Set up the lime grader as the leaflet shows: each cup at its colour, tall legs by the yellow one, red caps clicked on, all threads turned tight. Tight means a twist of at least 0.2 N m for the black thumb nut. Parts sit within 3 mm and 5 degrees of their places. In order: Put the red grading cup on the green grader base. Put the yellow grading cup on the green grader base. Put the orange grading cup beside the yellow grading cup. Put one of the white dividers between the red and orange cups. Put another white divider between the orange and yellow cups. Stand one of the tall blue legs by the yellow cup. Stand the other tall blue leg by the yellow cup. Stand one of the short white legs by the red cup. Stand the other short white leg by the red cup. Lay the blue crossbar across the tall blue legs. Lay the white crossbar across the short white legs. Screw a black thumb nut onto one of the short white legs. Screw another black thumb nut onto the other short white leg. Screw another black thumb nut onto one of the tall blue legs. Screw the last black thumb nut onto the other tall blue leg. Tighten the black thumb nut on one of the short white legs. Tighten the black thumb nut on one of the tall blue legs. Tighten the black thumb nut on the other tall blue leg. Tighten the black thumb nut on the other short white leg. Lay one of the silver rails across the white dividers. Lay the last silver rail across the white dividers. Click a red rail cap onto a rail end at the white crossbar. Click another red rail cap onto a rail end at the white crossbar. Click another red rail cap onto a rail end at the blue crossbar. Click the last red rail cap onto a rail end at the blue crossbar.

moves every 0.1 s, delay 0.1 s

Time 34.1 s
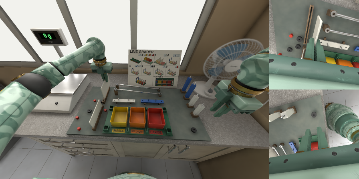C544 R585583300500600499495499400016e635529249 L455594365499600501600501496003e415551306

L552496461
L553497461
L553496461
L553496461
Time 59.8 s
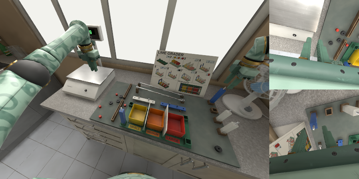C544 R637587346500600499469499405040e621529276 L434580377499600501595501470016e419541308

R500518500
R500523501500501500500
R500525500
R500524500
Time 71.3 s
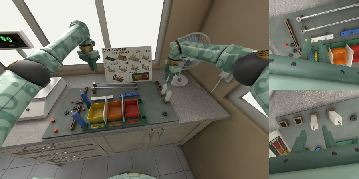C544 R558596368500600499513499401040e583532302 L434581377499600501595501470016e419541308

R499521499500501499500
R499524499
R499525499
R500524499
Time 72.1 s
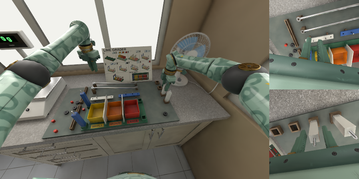C544 R557613368501600499512499401040e581541302 L434581377499600501595501470016e419541308

hold
hold
R500499500500500500460
hold
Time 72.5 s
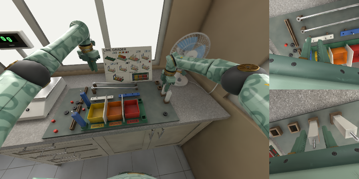C544 R557614368501600499512499401040e581542302 L434581377499600501595501470016e419541308

hold
R500499499
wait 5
R501499499
hold
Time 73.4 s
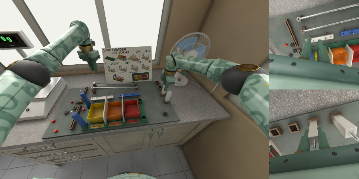C544 R557613368501600499512499401019e581542302 L434581377499600501595501470016e419541308

hold
hold
R500493500
R500486499
R499476498
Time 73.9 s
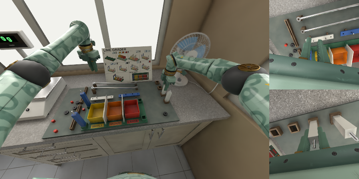C544 R557613368501600499512499401019e581541302 L434581377499600501595501470016e419541308

R495469497
R482473492
R468483485
R454492479
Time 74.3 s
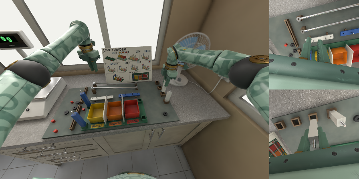C544 R554602367501600499512499401019e582535302 L434581377499600501595501470016e419541308

R445497475
R441499473
R440499473
R446499476
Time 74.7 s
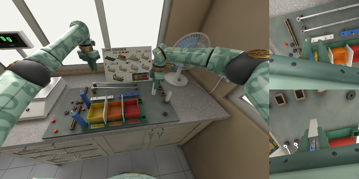C544 R532600357502600500512499401019e577532303 L434581377499600500595501470016e420541308

R454500480
R470504486
R485507493
R496506497
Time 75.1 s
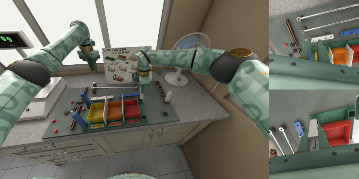C544 R513601349502600500512499401019e567532305 L434581377499600501595501470016e420541308

R500502499
hold
hold
R500501500
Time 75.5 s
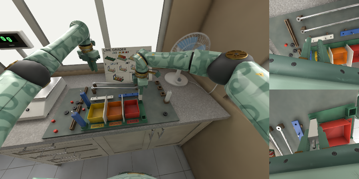C544 R512602349501600500512500401019e566533305 L434581377499600501595501470016e420541308

R500503500
R499506500
R499509500
R500512499
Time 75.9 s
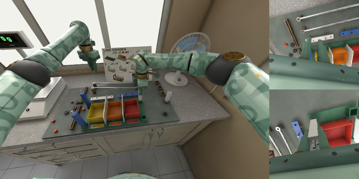C544 R511605349501600499512499401019e566534305 L434581377499600501595501470016e419541308

R500513499
R500512499500499501500
R500509500
R500505500
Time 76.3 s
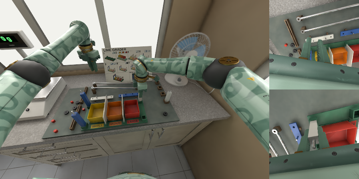C544 R512610349501600500513499401019e565538305 L434581377499600501595501470016e419541308

hold
R500500499
hold
R500500499500500500513
hold
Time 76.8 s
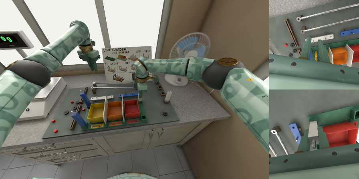C544 R512611349501600500513500401019e565538305 L434581377499600501595501470016e419541308

hold
hold
R500498500
R500491500
R500481499500500500508
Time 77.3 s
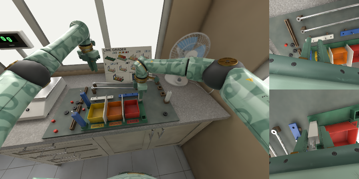C544 R512610349501600500513500401032e565538305 L434581377499600501595501470016e419541308

R501468499
R504461500
R515469500
R529481501
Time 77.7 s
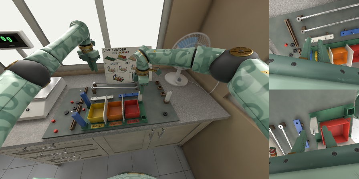C544 R513597349501600500513500401040e567531304 L434581377499600501595501470016e420541308

R544493502e536497494
R555499502
R560502502
R560502502500501500500
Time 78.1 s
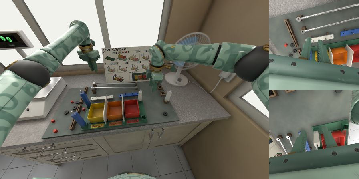C544 R532594350501600500513500401040e581528301 L434581377499600501595501470016e419541308

R557502502
R551501502
R537501502500500499500
R523501501
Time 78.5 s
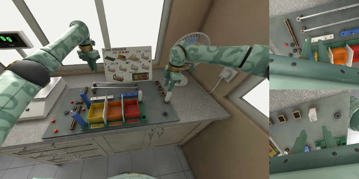C544 R555595351500600500512500401040e597528295 L434580377499600501595501470016e419541308

R510500500
hold
hold
hold
hold
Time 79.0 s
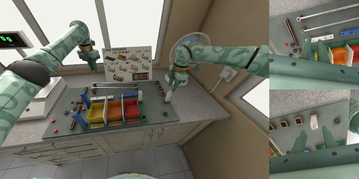C544 R559596351501600500512500401040e601528293 L434581377499600501595501470016e419541308

R500507499
R500515499
R500521499
R500524500
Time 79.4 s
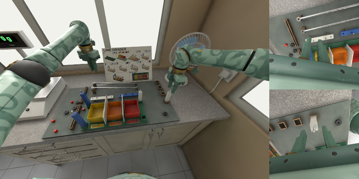C544 R559600351501600500512499401040e601530294 L434581377499600501595501470016e419541308

R500526500
R500524500
R500519499
R499514499
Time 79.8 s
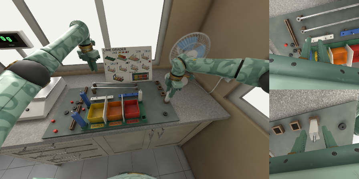C544 R559611351501600499512499401040e600535295 L434581377499600501595501470016e419541308

R500507499
hold
hold
R500499500500500500460
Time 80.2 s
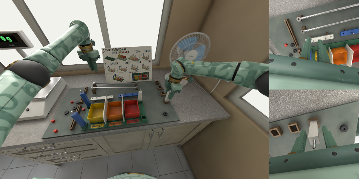C544 R559613351501600500512499401040e600538295 L434581377499600501595501470016e419541308

hold
hold
R500500499
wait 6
R500496500
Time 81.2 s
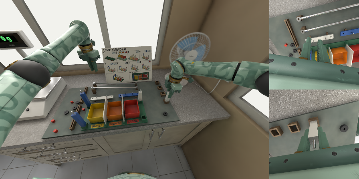C544 R559613351501600500512499401019e600538295 L434581377499600501595501470016e419541308

R500489499
R499478499
R497471497
R489473491
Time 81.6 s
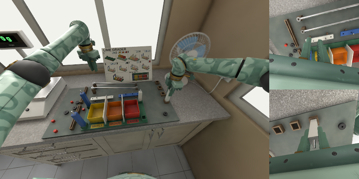C544 R559607351501600500512500401019e600535294 L434581377499600501595501470016e419541308

R480480483
R468490473
R459496466
R454499462
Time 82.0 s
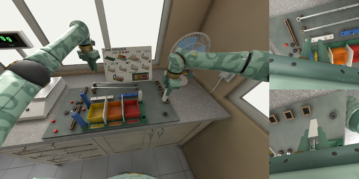C544 R549600342501600500512500401019e600530294 L434581377499600500595501470016e419541308

R453499461
R452500460
R454500462
R460500466
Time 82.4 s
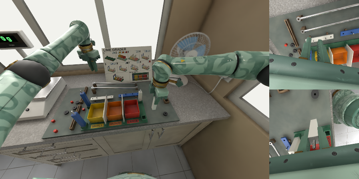C544 R529600326502600500512500401019e593529297 L434581377499600501595501470016e419541308

R466500472
R478504482
R489507491
R497506497
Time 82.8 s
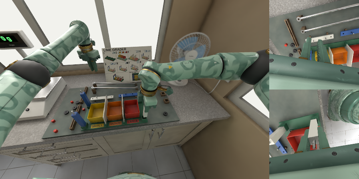C544 R516602317501600500512500401019e585530301 L434581377499600501595501470016e420541308

hold
hold
R500499499
hold
R499501499
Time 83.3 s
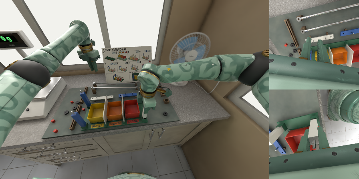C544 R516603316501600500512500401019e584531301 L434581377499600501595501470016e419541308

R499503499
R499506500
R500509500
R500511499
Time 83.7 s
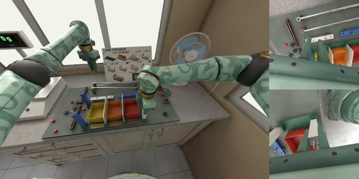C544 R516605317501600500512500401019e583532301 L434581377499600501595501470016e419541308

R500512499
R500511499
R500509499
R500505499
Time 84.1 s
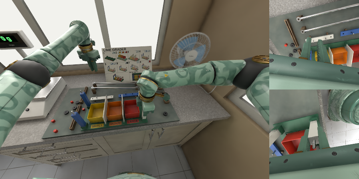C544 R516610316501600500512500401019e583535302 L434581377499600501595501470016e419541308

hold
hold
R500501500500500500513
hold
hold
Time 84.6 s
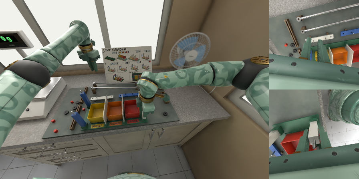C544 R516611316501600500512500401032e583536302 L434581377499600501595501470016e419541308

hold
R500494499 L504502498500496500528
R500484499 L511507497500488500500
R501469498 L522514494500477500500
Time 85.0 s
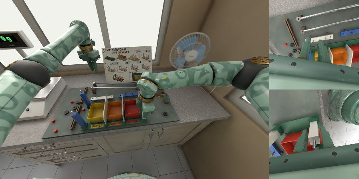C544 R516610316501600500512500401032e583536302 L435581377499600501596501472034e419541308

R503454496 L535521491500465500500
R508448489 L543526489499457499500
R515450478499500500500 L547528488499452499500
R517460475 L548530488500450499500
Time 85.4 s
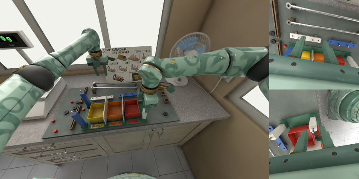C544 R517593314501600501512501401032e586525300 L448589374499600500598501518044e421546308

R514474480 L548529488500450500500
R508486488 L548530489499450500500
R503494495 L547530489499451499500
L546530489500452499500
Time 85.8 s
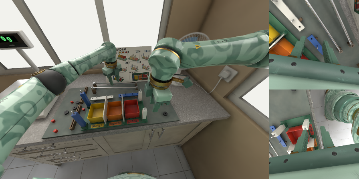C544 R522581307500600500512500401032e593518295 L468602370498600500561501579044e429550310

L544527489500454500500
L537522491500462500500e527503499
L525515494500474500500e519502498
L513508497500485499500
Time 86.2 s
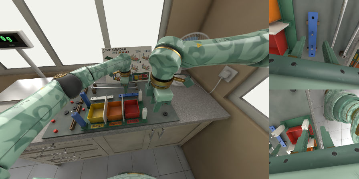C544 R522580306501600500512500401032e593518295 L486614366499600500500500600044e442554310

L505503498500494499500
hold
hold
hold
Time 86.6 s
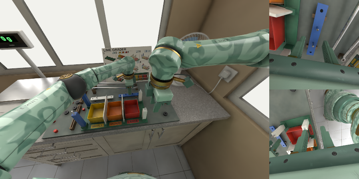C544 R522581306501600500512500401032e593518295 L490617365499600500486500599044e445555309

L498506500
L497513501
L498519501
L500521500501500501500
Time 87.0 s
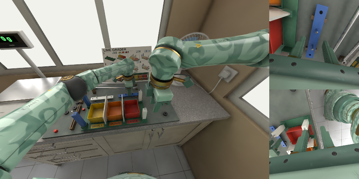C544 R522581306501600500512500401032e593518295 L489620365499600500487500599044e445556309

L500520499
L501515499
L500508500
hold
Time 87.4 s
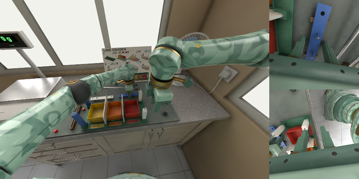C544 R522581306501600500512500401032e593518295 L489628365498600500487499599044e447560308

hold
L500499499500500500460
L500499499500500500460
L500500500500500500461
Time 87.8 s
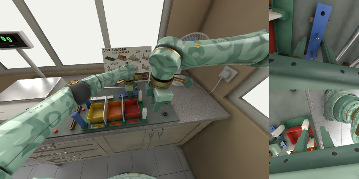C544 R522581306501600500512500401032e593518295 L489628365498600501487499599026e448561308

hold
hold
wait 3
L500490499
L500479499
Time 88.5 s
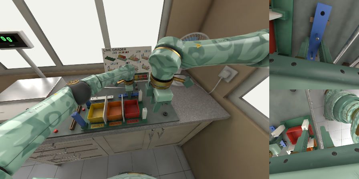C544 R522581306501600500512500401032e593518295 L489628365498600501487499599025e448561308

L499463500
L500451499
L500441499e492467506
L500438499499501500500
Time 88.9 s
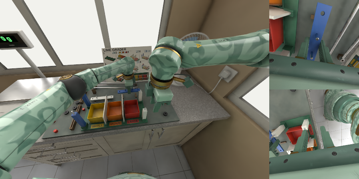C544 R522581306501600500512500401032e593518295 L489614365498600501486499599025e444554309

L497440497499503500500
L491446493500506500500
L479460485500515500500
L466476476499524500500
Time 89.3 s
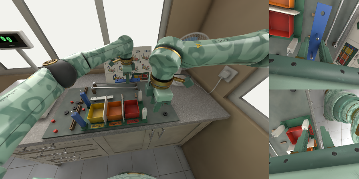C544 R522581306501600500512500401032e593518295 L488590364499600501491499600025e439541311

L456489469499531500500
L450496465499536501500
L448499463499538501500
L448500462499537501500
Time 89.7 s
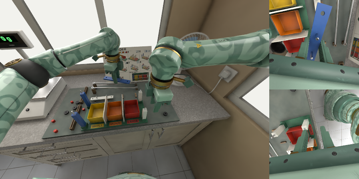C544 R522581306501600500512500401032e593518295 L471583352499600502533498594025e416541307

L448500462499538501500
L449500463498538501500
L448500463499537501500
L450500464499536501500
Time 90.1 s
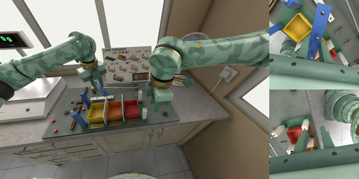C544 R522581306501600500512500401032e593518295 L450583337499600502577500563025e393545295

L455500468499533501500
L464501474499527501500
L477505483499517501500
L489508491499509500500
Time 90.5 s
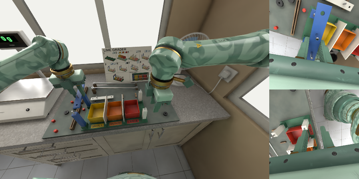C544 R523580306501600500512500401032e593518295 L431584324499600502598501522025e378548279

L496506496
hold
hold
hold
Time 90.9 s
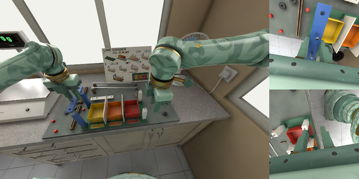C544 R522581306501600500512500401032e593518295 L428586321499600501599501514025e375549275

hold
hold
L501500500
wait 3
L500501499
L500503499499500500500
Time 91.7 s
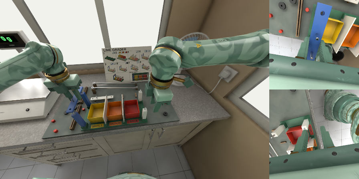C544 R522581306501600500512500401032e593518295 L428586322499600501599501514025e376549276

L501505500
L501508500
L500510499
L500510499
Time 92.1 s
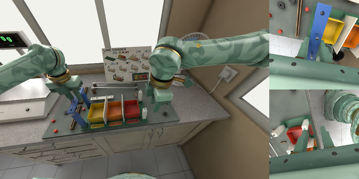C544 R522581306501600500512500401032e593518295 L428589322499600500599501514025e376550276

L500510500
L500508500
L500505500
hold
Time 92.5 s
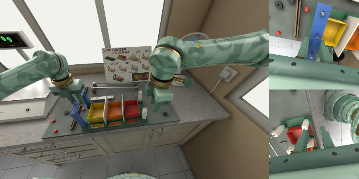C544 R522581306501600500512500401032e593518295 L428593322499600500599501514025e376553275

hold
L500500499500500500513
hold
hold
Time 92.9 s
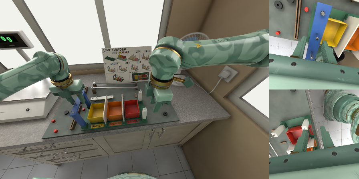C544 R522581306501600500512500401032e593518295 L428594321499600500599501514038e376553275

hold
R505499499 L500495500500500500506
R514499497 L500486500
R529498494 L501475503500497500500
R545497491 L504466507500490500500
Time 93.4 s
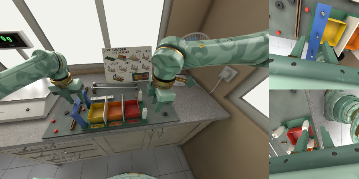C544 R525580306501600500512500401032e596518294 L428591322499600500599501514044e376552275

R556497489 L507469516500479500500
R561497488 L510483526500466500500
R561497488 L512496534500458500500
R557497489 L513505537500454500500
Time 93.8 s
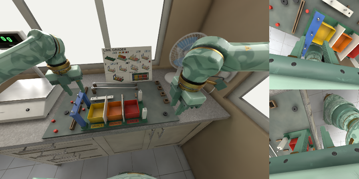C544 R547579302500600500512500401032e615519280 L430580329500600500590500543044e379544282

R547497490 L513508538500452500500e524498525
R532498493 L513509537500452500500e525500523
R517499496 L512513537501453500500
R507499498 L512519536501454501500
